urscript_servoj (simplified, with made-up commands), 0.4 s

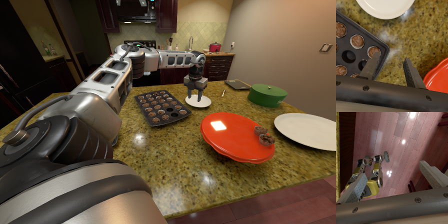R joints 10 136 15 98 141 -104 17, 299 -356 396, 0 0 -100, 0 -100 0, 110. L joints 109 48 -116 63 -77 75 21, 577 396 137, 18 3 -98, 15 -99 0, 49. Torso joints 464. Base. Head 49 35. Camera 97 67 440, 53 62 -58, 76 -65 0
right: servoj([0.1695, 2.3699, 0.2703, 1.7153, 2.4528, -1.8132, 0.3029])
right: rq_move(0)
left: servoj([1.8947, 0.8343, -2.0302, 1.1057, -1.3499, 1.3088, 0.3685])
left: rq_move(140)
set_torso([0.464])
set_base([0.000, 0.000, 0.0000])
set_head([0.8608, 0.6194])

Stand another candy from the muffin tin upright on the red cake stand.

left: servoj([1.7667, 0.9358, -1.9897, 0.9550, -1.3313, 1.1930, 0.0051])
set_base([0.000, 0.000, 0.0001])
